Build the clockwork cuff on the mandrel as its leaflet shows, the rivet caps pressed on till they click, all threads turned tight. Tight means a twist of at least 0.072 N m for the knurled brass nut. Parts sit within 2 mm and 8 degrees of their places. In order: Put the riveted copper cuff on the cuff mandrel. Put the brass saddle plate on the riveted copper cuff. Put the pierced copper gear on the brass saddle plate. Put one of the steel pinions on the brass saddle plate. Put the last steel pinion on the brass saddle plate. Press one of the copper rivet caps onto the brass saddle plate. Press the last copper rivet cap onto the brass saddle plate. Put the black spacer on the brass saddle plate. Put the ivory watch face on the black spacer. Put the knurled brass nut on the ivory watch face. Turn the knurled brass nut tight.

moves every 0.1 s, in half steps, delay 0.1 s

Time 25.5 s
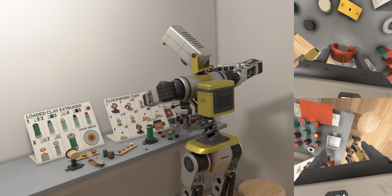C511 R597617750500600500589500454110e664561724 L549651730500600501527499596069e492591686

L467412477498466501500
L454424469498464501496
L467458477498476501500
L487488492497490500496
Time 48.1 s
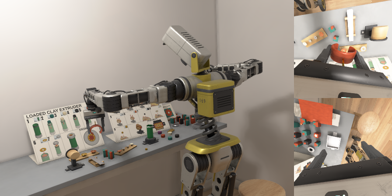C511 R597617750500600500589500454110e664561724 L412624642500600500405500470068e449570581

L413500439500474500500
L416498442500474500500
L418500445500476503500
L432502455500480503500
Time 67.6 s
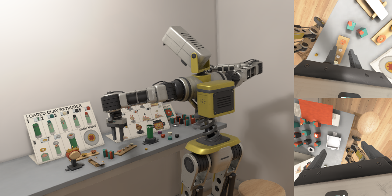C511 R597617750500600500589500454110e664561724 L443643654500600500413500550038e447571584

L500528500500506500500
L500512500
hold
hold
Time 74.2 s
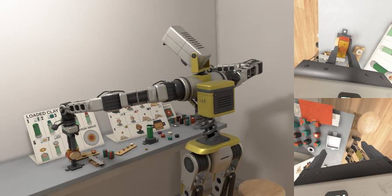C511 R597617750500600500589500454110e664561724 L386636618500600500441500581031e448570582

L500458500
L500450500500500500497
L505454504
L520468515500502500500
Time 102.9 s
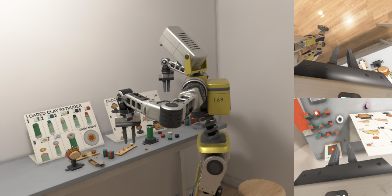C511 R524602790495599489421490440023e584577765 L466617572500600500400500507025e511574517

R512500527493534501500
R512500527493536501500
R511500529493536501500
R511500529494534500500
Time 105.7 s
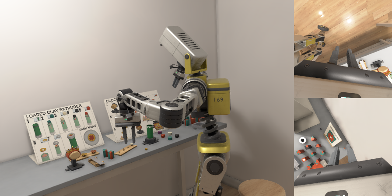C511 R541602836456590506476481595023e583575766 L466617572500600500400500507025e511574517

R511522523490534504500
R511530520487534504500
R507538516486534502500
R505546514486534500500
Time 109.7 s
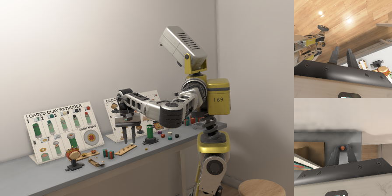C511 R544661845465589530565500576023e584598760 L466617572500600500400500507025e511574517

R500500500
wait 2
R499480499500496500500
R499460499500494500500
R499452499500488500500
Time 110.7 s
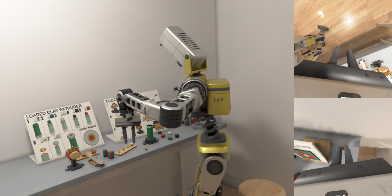C511 R544647844461589525553499585011e587592761 L466617572500600500400500507025e511574517

R488432470499462499500e501484504
R485440464499462499500e504486502
R486446459500462500500e507494499
R484454451499462501500
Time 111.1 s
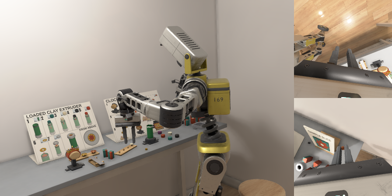C511 R542633838457589515531499595011e589588762 L466617572500600500400500507025e511573517

R483462444499462501500
R480470439499462499500
R478476436499462499500
R476482431499462501500e510514493
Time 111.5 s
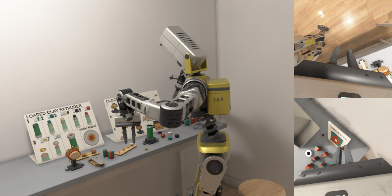C511 R538623825454589500498499600011e592588761 L466617572500600500400500507025e511573517

R476486426499462501500e510520490
R477488423500462500500e510516490
R475490422500462500500e510508493
R475494422497462500500
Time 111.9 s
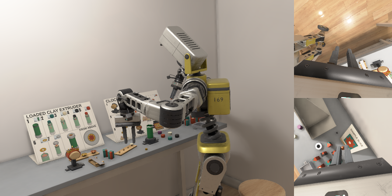C511 R533620812456589488473499596011e594591759 L466617572500600500400500507025e511573517

R477492423497462500500
R477492423499462501500
R477492423500462500500e510480502
R477492423499462499500e507474504
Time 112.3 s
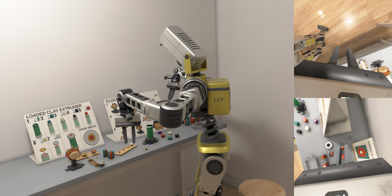C511 R527618793462589475444499583011e596592758 L466617572500600500400500507025e511573517

R477490423497462500500e497486506
R477492423499462501500
R478492424500462500500
R478490424500462500500
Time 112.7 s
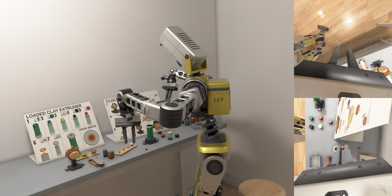C511 R523616778470589466425500566011e597588759 L466617572500600500400500507025e511573517

R478490424499462499500e478488512
R478492424497462500500e474488513
R478492427499462501500e473482515
R479492426500462500500
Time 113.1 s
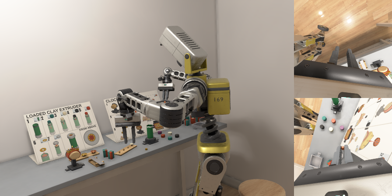C511 R517614759483589458407500538011e592585761 L466617572500600500400500507025e511573517

R479490426500462500500
R478490427499462501500
R478492427499462501500
R479492429500464500500
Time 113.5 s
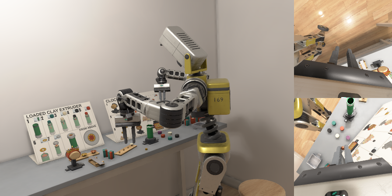C511 R512612743496589455400500509011e585578765 L466617572500600500400500507025e511573517

R482490432500466500500
R483492444499472499500
R487496460497480500500
R495498480499488501500
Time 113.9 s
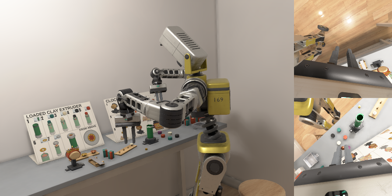C511 R508610728508589455401501483011e573570768 L466617572500600500400500507025e511573517

hold
hold
hold
B500500499
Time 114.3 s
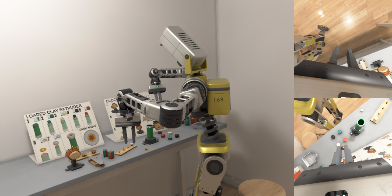C511 R507610725510589455402500478011e571568768 L466617572500600500400500507025e511573517

B499500492
B497500479
B495500464
R501500501500502500500 L500500503 B493500451
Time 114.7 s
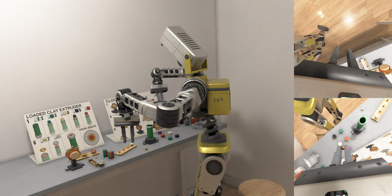C511 R512610728508589455402500482011e576568768 L464617577500600500401500512025e508573519

B491501441
B490501434
B490501430
R502500501 B490500430
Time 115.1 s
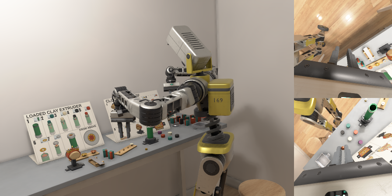C511 R534610735499589454400500502011e602568763 L458617595500600500405500530025e492574530

B491500433
B492501438
B493501447
B494500459
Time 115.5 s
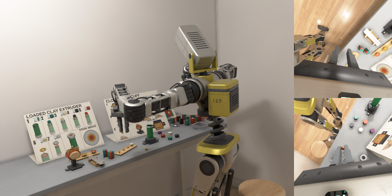C511 R555610738491589455402500520011e631569751 L456617615500600500411500546025e475574546

R498500499 B496500473
B498500488
R496500499 L499500497 B500500501
B500500511
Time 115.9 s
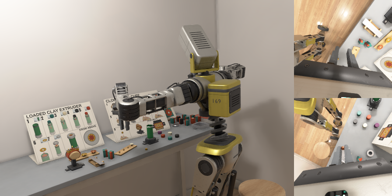C511 R566610738487589456404500528011e643568745 L456617624500600500416500554025e469574554

B500500519
B500500526
R498500499500498500500 L501500498 B500500534
B500500542
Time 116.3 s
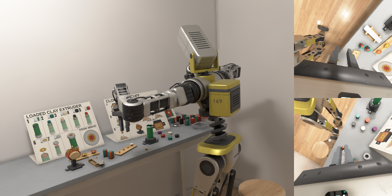C511 R559610737490589455402500522011e636568748 L457617616500600500413500548025e474573548

B500500549
B500500555
B500500561
L499500497 B500500567
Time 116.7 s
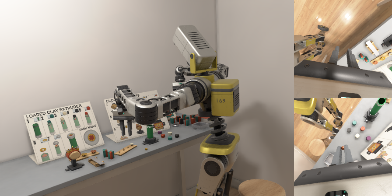C511 R542610734498589454400500506011e618568756 L461617598500600500406500534025e487573534

B501500571
R498500499 B501500575
B500500578
B500500580
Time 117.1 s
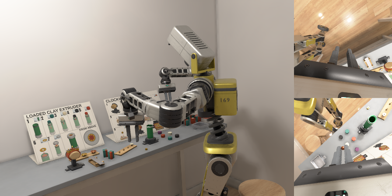C511 R523610726507589454401500486011e590568763 L470617576500600500401500516025e510573518

B500500581
B500500581
B500500581
B501500580
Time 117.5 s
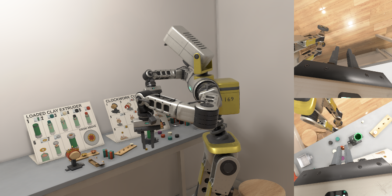C511 R499610708519589458409501459011e558568763 L489617550500600500401500488025e541573505

B501500577
B500500574
B500500571
B500500566
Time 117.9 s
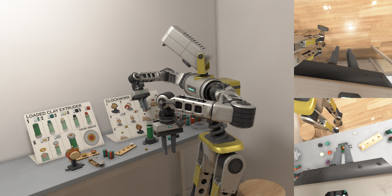C511 R485610691527589463419501441011e527568755 L508617534500600500405500467025e572573501

B500500560
R500500502 B500500554
B500500548
B500500541
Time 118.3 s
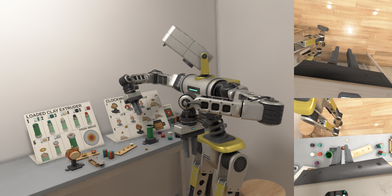C511 R476610673534589469431501427011e505568744 L528617523500600500413500450025e596573503

L498500500 B500500534
B501500526
B501500518
R500500502 L498500502 B500500509
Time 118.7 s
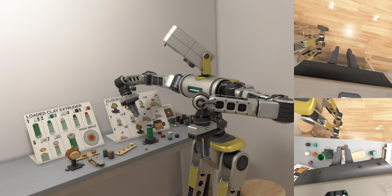C511 R472610661537589473440500420011e493568736 L540617519500600500420500441025e610573506

B503500502
B515500498
B530500495
B544500494
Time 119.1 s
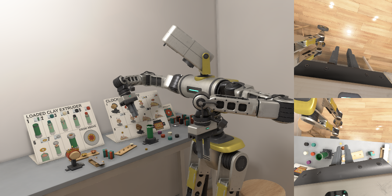C511 R469610660537589473441500420011e490568734 L538617517500600500420500440025e609573505

B552500493
B555499493
B551499493
L500500500 B543500494
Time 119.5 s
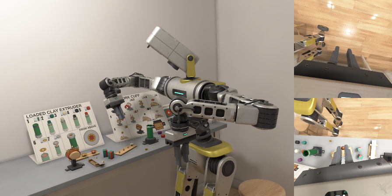C511 R451610651537589472439500421011e473568725 L518617508500600500419500442025e588573494

B530500496
B515500498
hold
hold
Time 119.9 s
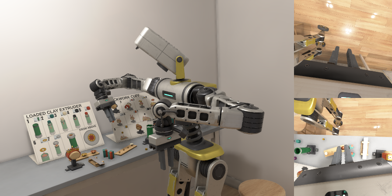C511 R439610646537589472438501421011e462568719 L503617501501600500418501443025e573574487

hold
hold
hold
hold
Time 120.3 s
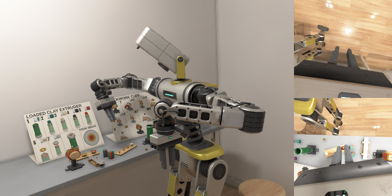C511 R440610646536589472438500422011e463568720 L504617502500600500418500443025e574574487

R485504491500488500500
R469510482500476500500
R458512477500470500500
R454512475500466500500
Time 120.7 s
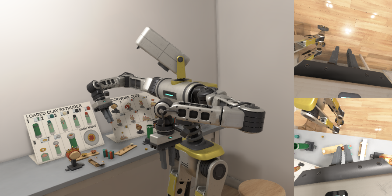C511 R436611645539589475445500416011e458565716 L504617502500600500418500443025e574573487

R454514473500464500500
R452514474500464502500
R452514474500464502500
R452514474500464502500
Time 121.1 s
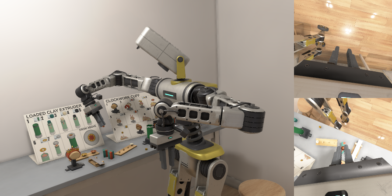C511 R425614638545589488473500404011e446559703 L504617501500600500418500443025e574573487

R452514476500464500500
R450514476500464500500e464494427
R450514474500464502500e468496424
R450512474500464502500e474500426
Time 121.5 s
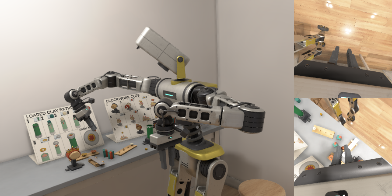C511 R414617633547588501501500400011e437557687 L504617502500600500418500443025e574574487

R450514474500464500500e478508423
R450514474500464500500e482510419
R450514474500464502500
R448514476500464502500
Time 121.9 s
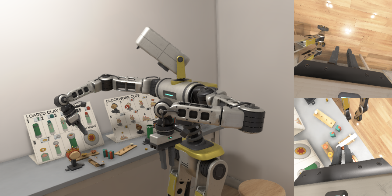C511 R403620627545588513528500404011e431559670 L504617501500600500418500443025e574573487

R448514476500464500500
R452516476500464500500
R465522483500470502500
R479526492500478502500
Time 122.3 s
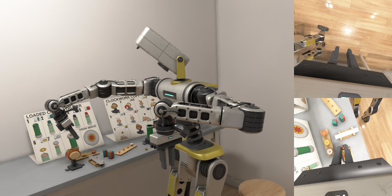C511 R393623622541588523550500413011e430565649 L504617501500600500418500443025e574574487

R490526499500486502500
R496522500500492500500
R500512500
R500504500
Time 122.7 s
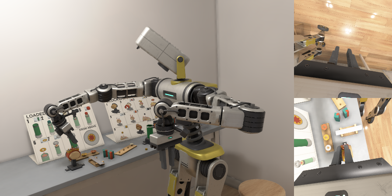C511 R390629621537588528560500420011e431569643 L504617502500600500418500443025e574574487

hold
hold
R502512498
R502522498
R502522498
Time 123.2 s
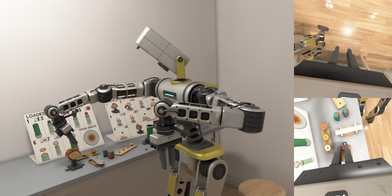C511 R390631621537589528560500420011e431570642 L504617501500600500418500443025e574574487

R500516500498500502500
R500508500
R500502500
hold
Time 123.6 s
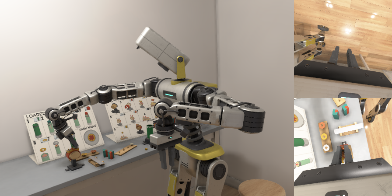C511 R390634621536589527560500420011e431571643 L504617502500600500418500443025e574574487

hold
hold
R500504500
R500506500
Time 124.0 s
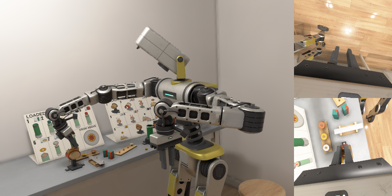C511 R391634621536589527560500420011e431571643 L504617501500600500418500443025e574574487

R500508500
R500512500
R500516500
R498518498500500500500
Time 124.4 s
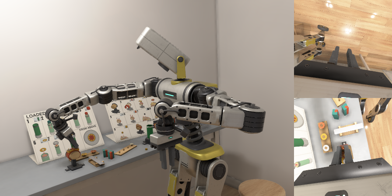C511 R391634621537589527560500420011e431572643 L504617501500600500418500443025e574573487

R498518498
R498516498
R498510498
R498504498
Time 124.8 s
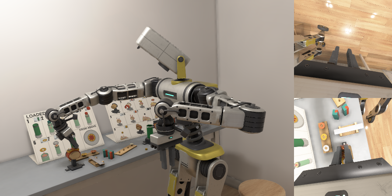C511 R391634621537589528560500420011e431572642 L504617502500600500418500443025e574573487

R498498498
R498494498
R498494500
hold
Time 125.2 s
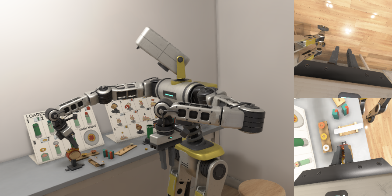C511 R390634621537589527560500420011e431572643 L504617501500600500418500443025e574574487

R500498500
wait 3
R500502500
R500504500
R500504500
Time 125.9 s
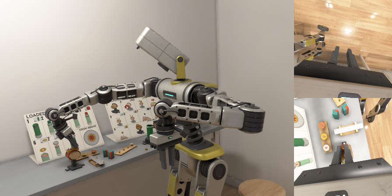C511 R390634621537589527560500420011e431571643 L504617501500600500418500443025e574574487

hold
R500500500500500500510
R500500500500500500509
hold
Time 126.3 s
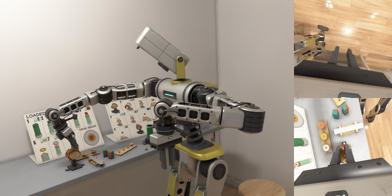C511 R390634621537589527560500420016e431572643 L504617501500600500418500443025e574574487

hold
R500496500
R500478500
R502458500
R506452504496500504500
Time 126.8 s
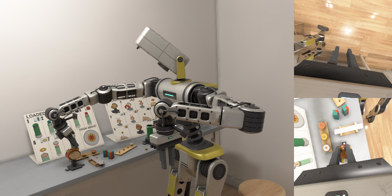C511 R390632621537589527560500420020e431570643 L504617501500600500418500443025e574574487

R513460511495500508500
R528472522493500509500
R540484531491500511500
R542490531491500511500
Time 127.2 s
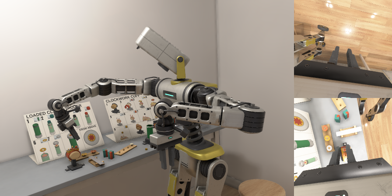C511 R393624622533591525560501420020e430561657 L504617501500600500418500443025e574574487

R538494525492500507500
R523498516496502502500e509488539
Re505490512
R502500500500500500500
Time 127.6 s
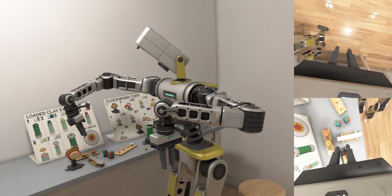C511 R401622628526595520560500420020e432557673 L504617502500600500418500443025e574574487

hold
hold
hold
B498500496
B494500486
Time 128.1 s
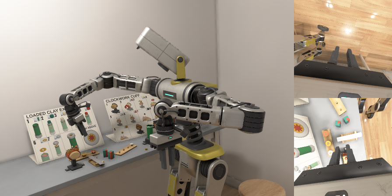C511 R402622629526595519560500420020e432556673 L504617501500600500418500443025e574574487

B489500474
R500498504 L500498502 B484501462
R500500504 B480501451
B477501442
